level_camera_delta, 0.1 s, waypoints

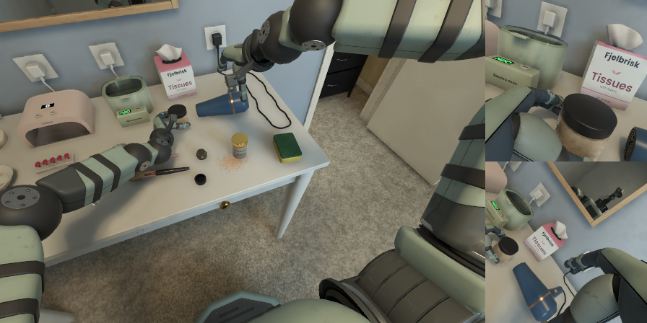R -23 299 458, -13 97 21, -51 -25 82, 81, tips 13 -10 103, 20 88 105, 5 90 105, -8 33 55. L -221 511 568, 47 42 78, 86 1 -52, 75, tips 12 4 104, 20 -83 105, 5 -84 105, -8 -34 56. Camera 542, 0 80 61, 100 0 0

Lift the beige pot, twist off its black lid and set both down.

R499501499499500501500t500500500i499501500m500500500r500500500 L502503505500500501497t500498500i500503500m500502500r500500501
